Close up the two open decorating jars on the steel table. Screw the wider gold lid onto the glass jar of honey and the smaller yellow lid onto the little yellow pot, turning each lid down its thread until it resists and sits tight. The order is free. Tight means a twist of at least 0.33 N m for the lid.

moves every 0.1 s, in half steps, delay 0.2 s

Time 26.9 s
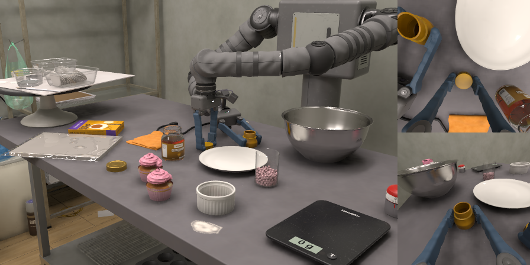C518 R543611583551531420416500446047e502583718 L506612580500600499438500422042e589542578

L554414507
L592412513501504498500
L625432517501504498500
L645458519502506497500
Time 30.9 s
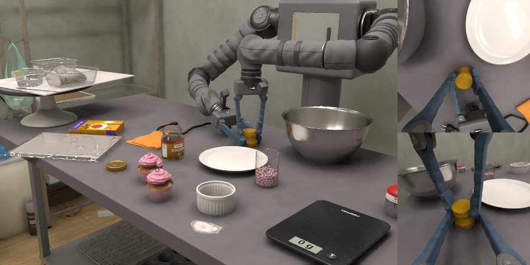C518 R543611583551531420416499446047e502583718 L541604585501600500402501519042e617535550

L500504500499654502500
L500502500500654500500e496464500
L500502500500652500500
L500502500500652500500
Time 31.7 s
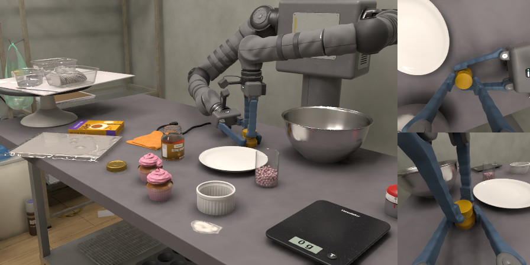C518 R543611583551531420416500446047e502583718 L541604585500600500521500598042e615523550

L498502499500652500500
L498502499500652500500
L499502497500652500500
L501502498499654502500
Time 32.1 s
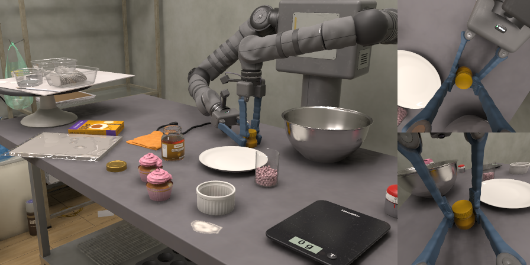C518 R543611582550531419415499447047e502583718 L541604585500600500578500562042e614518551

L500502500499652502500e497478505
L499502502498648499500e493480508
L499502502498638499500
L500502500499622497500
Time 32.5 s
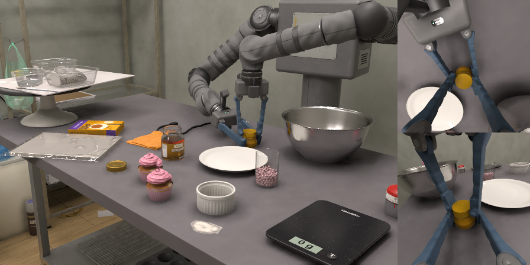C518 R543611583551531420416500447047e502584718 L541604585499600500599501488042e614514552

L500502500499604497500
L500502500499586497500
L500502500499566497500
L500502500499544497500
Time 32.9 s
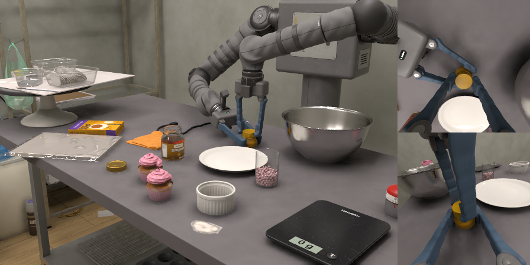C518 R543611583550530419415501447047e502584718 L541604585499600500574501433042e614511552

L500502500499528497500
hold
hold
hold
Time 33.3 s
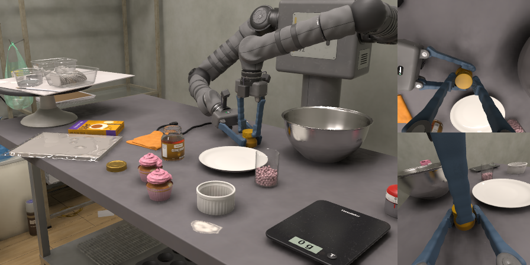C518 R543610582550531419415500448046e502584718 L541604586499600500564500423042e613511553

hold
L502502497498516499500
L502502497498528499500
L502502497498530499500
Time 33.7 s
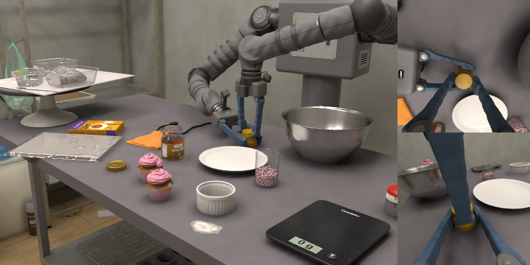C518 R543610582550531419415500447045e502584718 L541604586500600500562501422042e613511553

hold
hold
hold
hold
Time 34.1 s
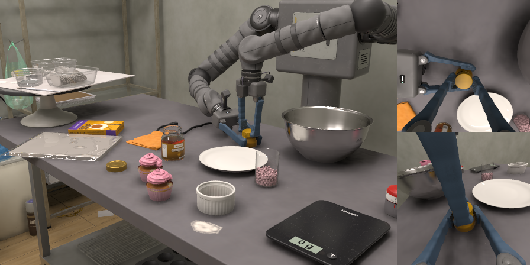C518 R543611582549530418414500449045e502584718 L541604586499600501554501416042e613510553

hold
R499500506502494501529
hold
hold
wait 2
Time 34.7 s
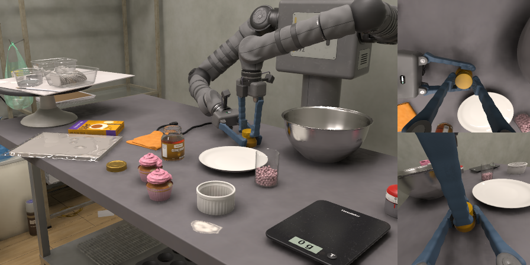C518 R543611582549531419414500448056e502584718 L541604585499600500552500415042e613510553

hold
R497496505 L502490497
R491490515 L503470495
R472472527500502500500 L506444474500496500500
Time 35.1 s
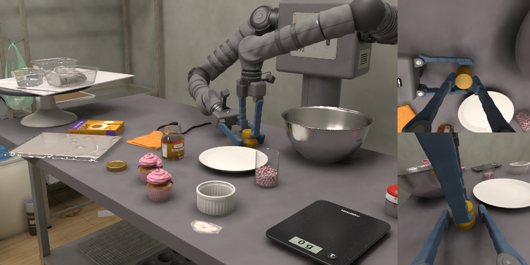C518 R543610583551531420415500447074e502583718 L541604585500600500551500414042e613510553

R450448537502506501500 L513422443500490500500
R424422527503514502505 L521422398500480500500
R404402501507522504500 L529436359500472500500
R393388473509528505509 L534454334500464500500
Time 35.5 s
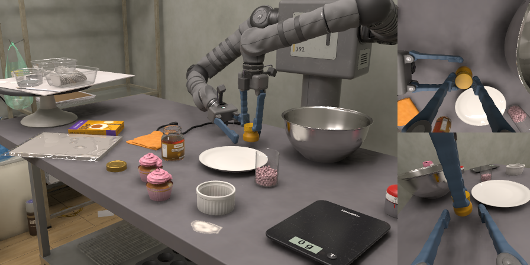C518 R537604587548532419414500449074e499578723 L543595579500600499554500416042e618504551

R386382453510532506500 L536468319500462500500
R379386442511536504500 L541476315500462500500
R371394435511540504500 L548482314498464499500
R359414428514544504503 L562494318498468499500
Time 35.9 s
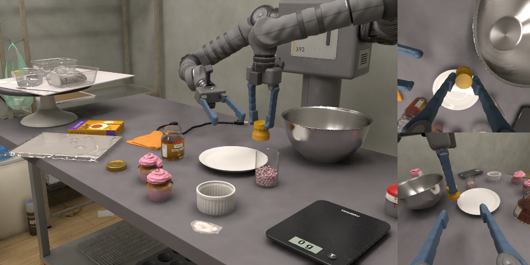C518 R521588582535538414407500462083e491568721 L548589553500600500569500428042e629502546

R351438422514548504500 L576504322498472499500
R343462420517552503500 L586514328498478499500
R339480418517552503500 L594522330497480501500
R337494419518552501500 L592530343497482501500
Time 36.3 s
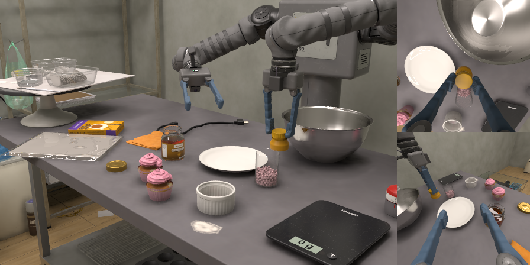C518 R496576569511546412401500488086e487563710 L560589523500600500580500440042e638504543

R337504419516552500500 L584544359497484501500
R342518422517552499500 L564558389500488500500
R349534426517550499500 L541568424
R360556430515546498500 L523566458
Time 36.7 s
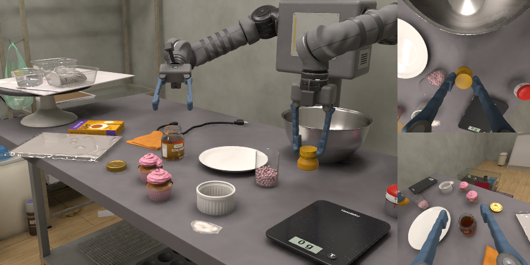C518 R475576558491552415401500511086e487560695 L571594504500600500584500446042e644509540

R372574437514542497500 L510554480498498499500
R387590444513538498500 L504534493
R400600449511534497500
R415592459510528499500
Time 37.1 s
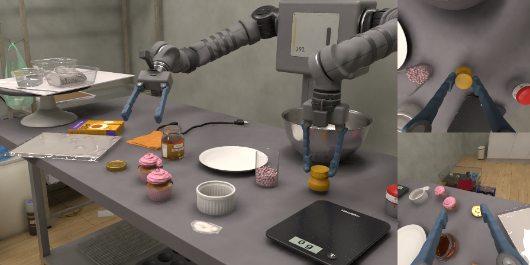C518 R454585548474559423406501533086e490559678 L574603499500600500585500448042e643515539

R435578468508522498500 L500502500
R458554480
R477532488
R490516497502504501500
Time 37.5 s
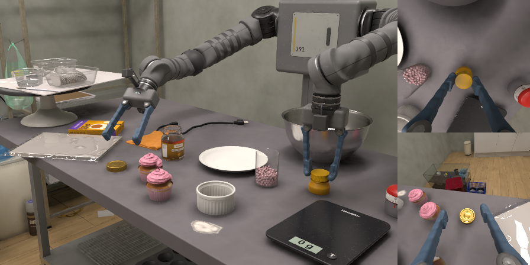C518 R443596542466562430410501544086e496559665 L574604498500600500585500448042e643516539

R497508498
hold
hold
hold
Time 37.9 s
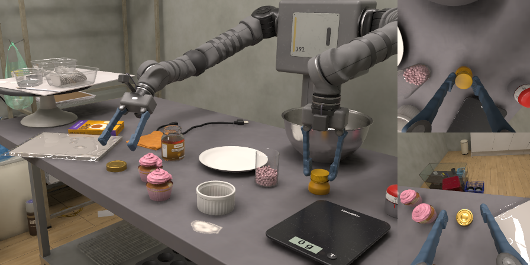C518 R442598541464563431411500546086e497559664 L574604498500600500585500448042e643516539

L500500500500500500524
hold
hold
hold
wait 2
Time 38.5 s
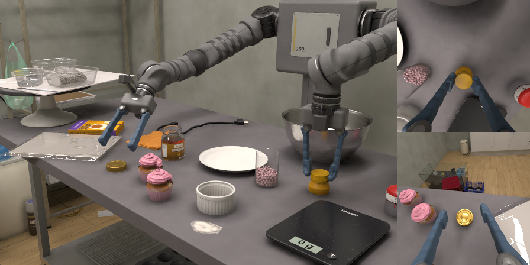C518 R442598541464563431411500546086e497559664 L574604498500600500585500448058e643516539

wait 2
L499490502
L498472503
L486446512503496507500
L465418531510490515500
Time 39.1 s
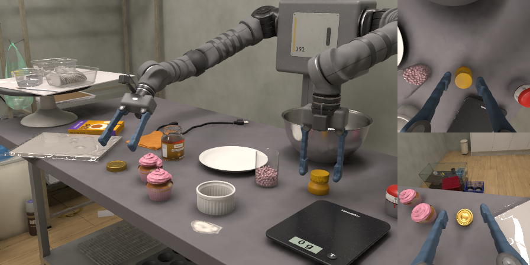C518 R442599541464563431411500546086e497559664 L574603499500600500585500448066e643515539

L435410559520478528532
L401420588534466544500
L378436611548454552500
L364448622559448554500
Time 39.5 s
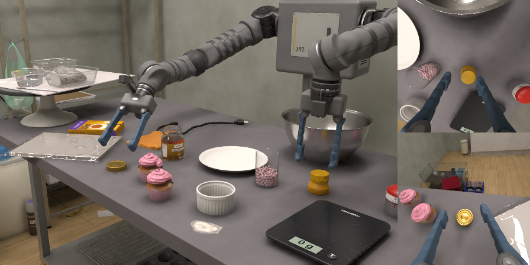C518 R442598541464563431411500546086e497559664 L568592503492600505588510454066e647511539

L357450626567442552500
L356450628572440548500
L354450627576436541500
L357450626580436534500
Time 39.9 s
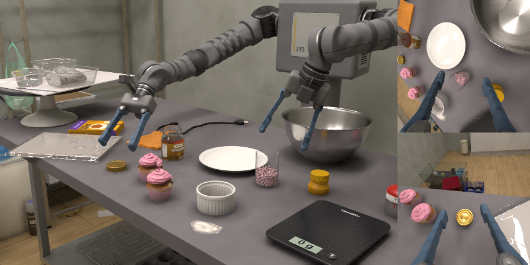C518 R442599541464563431411500546086e497559664 L548584521462589525589543485098e649519538

L355452625585436525500e475570506
L355454625587436517500
L356478612590436509500
L354518592592434502500
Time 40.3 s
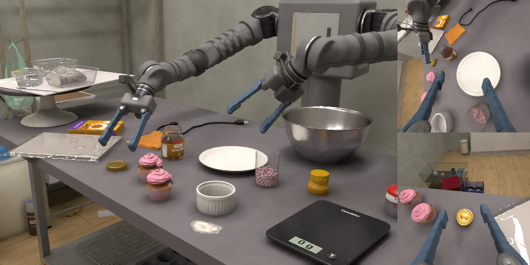C518 R442598541464563431411500546086e497559664 L524576542435564541576552540098e646529539

L363566562591434496500
L374604532583434494500
L396614510570442493500
L423602500552454494500
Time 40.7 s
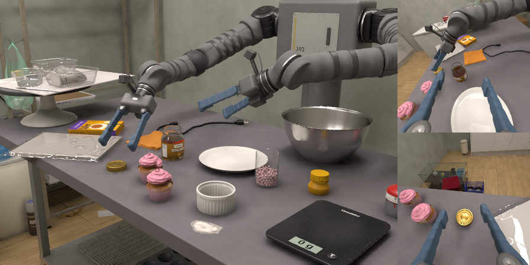C518 R442598541464563431411500546086e497559664 L505579553422546543558528576098e636542543

L448574497534470497500
L473544498518482497500
hold
hold
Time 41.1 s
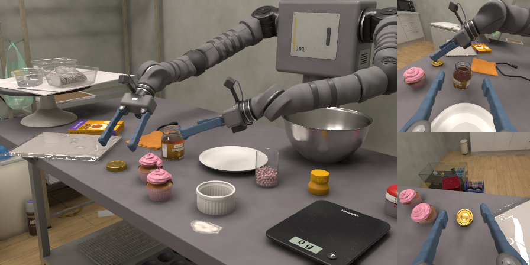C518 R442598541464563431411500546086e497559664 L493594554414538536539502592098e629554549

L497506501500498500500
hold
L500502500
L500500500e498488496
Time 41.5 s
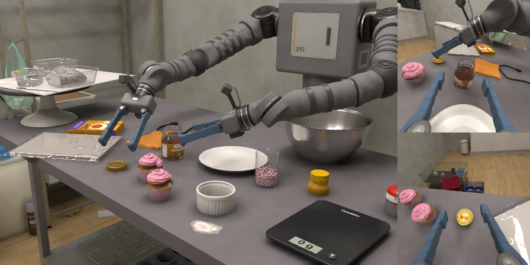C518 R442598541464563431411500546086e497559664 L492595554414538534537500593098e628554550

Le495474492
Le493460489
Le490454489
Le489452491
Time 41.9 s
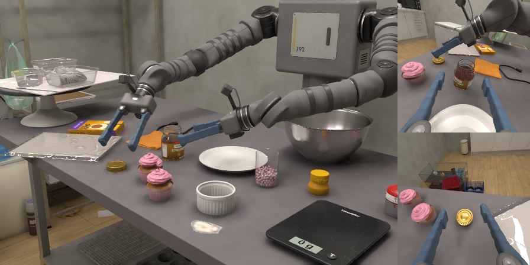C518 R442599541464563431411500546086e497559664 L492595554414537534537501593098e628552549

Le486452492
Le485452494
Le484454495
Le483454497
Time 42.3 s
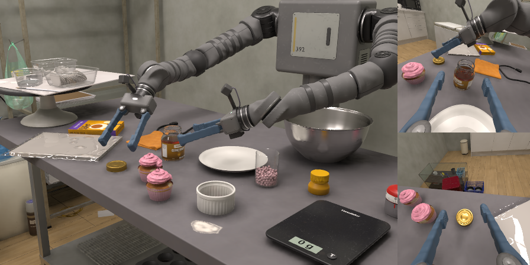C518 R442599541464563431411500546086e497559664 L492595554414537534537501593098e626545547

Le481456500
Le481456500
hold
hold
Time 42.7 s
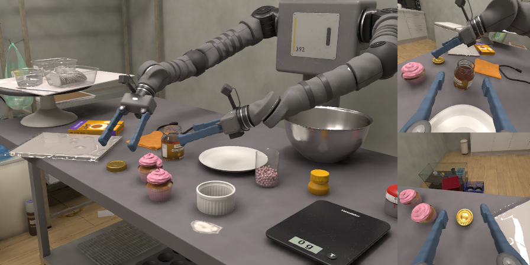C518 R442598541464563431411500546086e497559664 L492595554414537534537501593098e624538547

hold
hold
hold
hold
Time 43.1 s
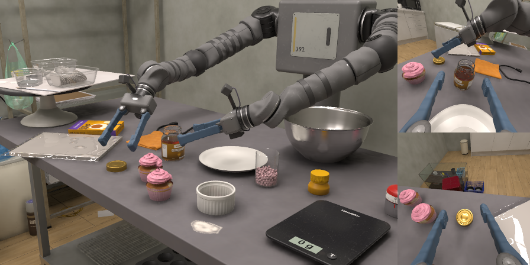C518 R442598541464563431411500546086e497559664 L492595554414538534537501593098e623536547

R500512496500502500500 L487510506
R499524490 L474524512502500501500
R497542482 L456542523
R493554480 L443556529
R493554480 L439552531
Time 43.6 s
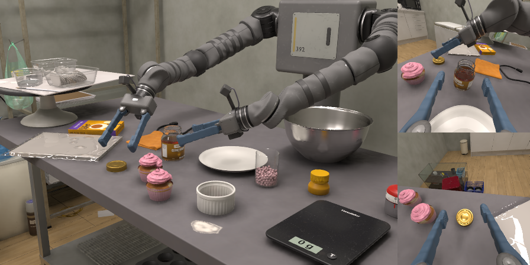C518 R442601540464563431412500547086e498559662 L489597555414537534537500593098e620538549

R493550484 L444542527
R494538490 L455526520
R497528493 L468518514
R498518496 L479510508
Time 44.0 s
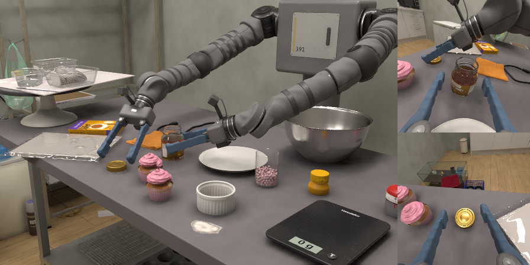C518 R441609537464563431412500547086e502560656 L481604559414537535537500593098e610545557

hold
hold
R500500500500500500460 L499500502500500500460
R499500502500500500460 L500500500500500500460
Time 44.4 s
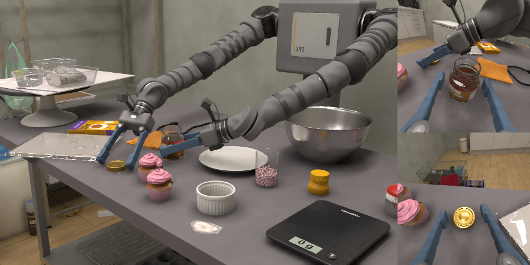C518 R440611537464563431412500547086e503560655 L478606560414537534537500593098e607547560

R500500500500500500460 L500500500500500500460
hold
L500500500500500500460
R500500500500500500465 L500500500500500500478
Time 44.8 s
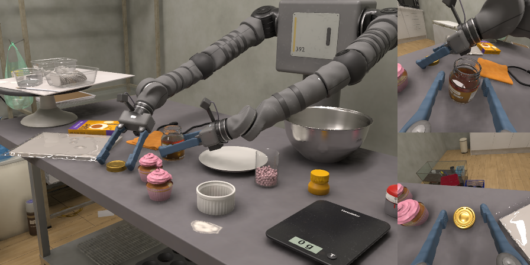C518 R440611537464563431412500547075e503560655 L478606560414537534537500593067e607547560

hold
hold
hold
hold
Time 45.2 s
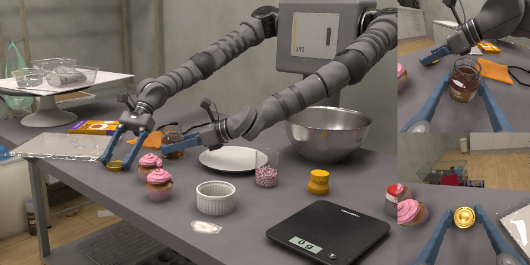C518 R440611537464563431412500547057e503560655 L478606560414537534537500593067e607547560

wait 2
R501490503
R503476507
R510450511500496500500
R522424518498488499500
R538396525498476499500
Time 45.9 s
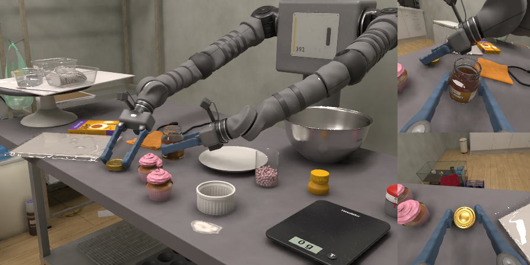C518 R441608538464563431411500547057e502560657 L478606560414537534537500593067e607547560

R560376531500460500500
R586372540500440500500
R613384549501422498500
R636416558501406498500e460476574
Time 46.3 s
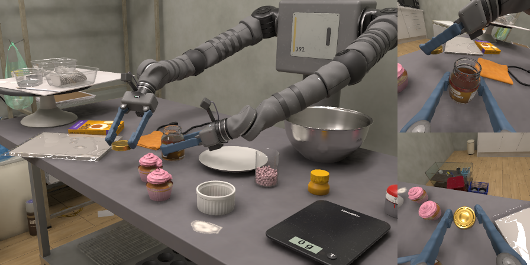C518 R450590542478562425404499528057e494557668 L478606560414537534537500593067e607547560

R649446563501396498500
R645474561499398497500
R629486556498408499500
R600492543497428498500
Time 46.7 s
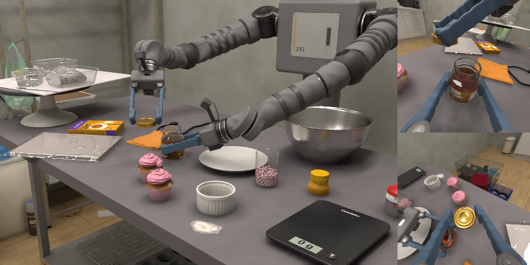C518 R468582551511564424401499485057e488554678 L478606560414537534537500593067e607547560

R572494531497448498500
R543496518
hold
hold
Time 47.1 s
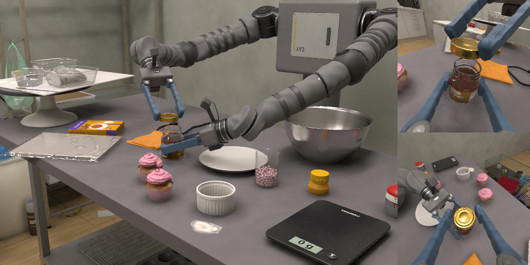C518 R481581557536562431411500454057e487553679 L478606560414537534537500593067e607547560

hold
R500500500500498500500
hold
hold
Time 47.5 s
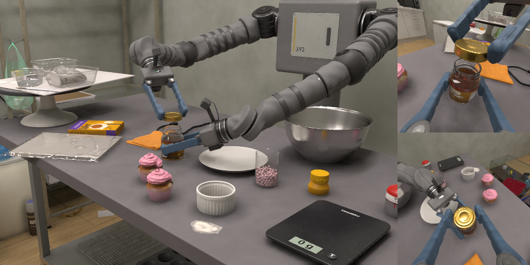C518 R482581557537562431412500452057e487552679 L478606560414537534537500593067e607547560

hold
R501512498502500501500
R504522498
R504532498
R501534498
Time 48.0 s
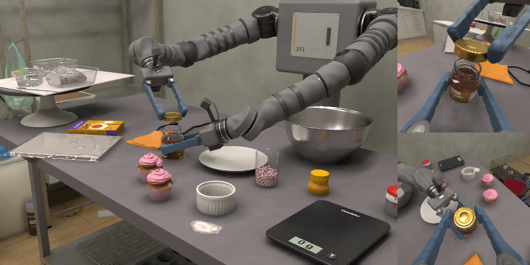C518 R482581557537562431412500452057e488553678 L478606560414537534537500593067e607547560

R500532500
R500526500
R500520500
R500514500
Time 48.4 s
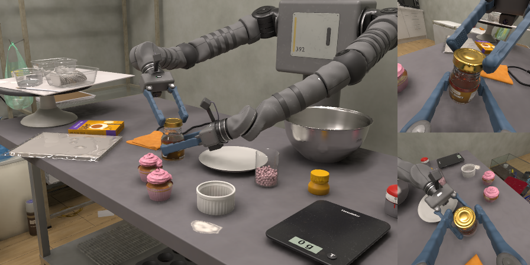C518 R482586557537563432412500452057e488555678 L478606560414537534537500593067e607547560

hold
hold
R497508501
R497504501
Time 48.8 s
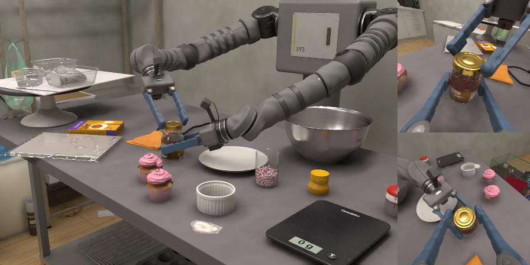C518 R482587557537563432412499452057e488555678 L478606560414537534537500593067e607547560

hold
R495506501
hold
R497508501
R503506499
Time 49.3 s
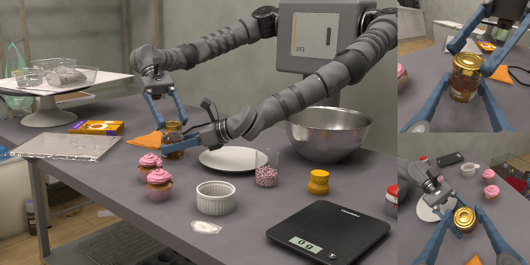C518 R482588557537563432412500452057e488555678 L478606560414537534537500593067e607547560

hold
hold
hold
hold
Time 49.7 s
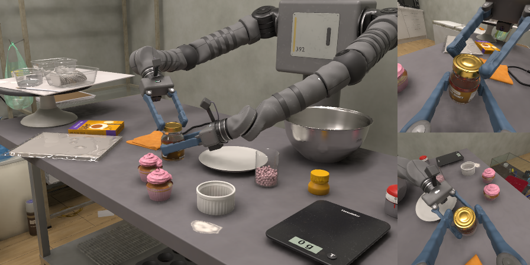C518 R482589557537563432412500452057e489555678 L478606560414537534537500593067e607547560

R500504500
R500506500500500500523
hold
hold
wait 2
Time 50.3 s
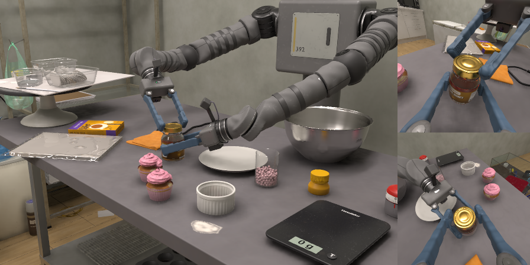C518 R482589557537563432412500452080e489556678 L478606560414537534537500593067e607547560

hold
R500500500503500502500
R500498500512494514500
R499494502526484530500
R499494502540466554500
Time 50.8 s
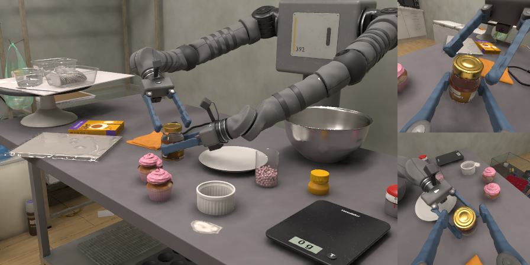C518 R482589557537564433412499452080e489555678 L478606560414537534537500593067e607547560

R497494505549446574500
R495498509553426583500
R491502511554410581500
R491504511555398572500
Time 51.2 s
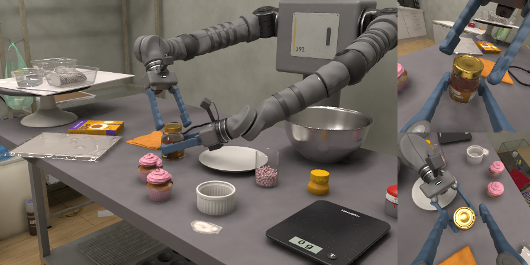C518 R482589557525586456429486431080e489540666 L478606560414537534537500593067e607547560

R492506509555394561500
R493508508545404546500
R495508504534420532460
R496508502522446518500
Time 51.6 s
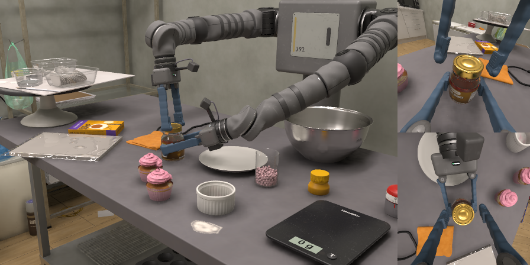C518 R481591558507599490478492403080e502525645 L478606560414537534537500593067e607547560

hold
hold
hold
hold
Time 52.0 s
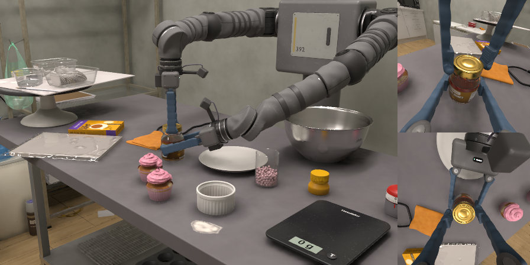C518 R481591559500600500502500400058e509523637 L478606560414537534537500593067e607547560

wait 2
R500504500500508500500
R499504497500520500500
R499504497500544500500
R499506497500570500500
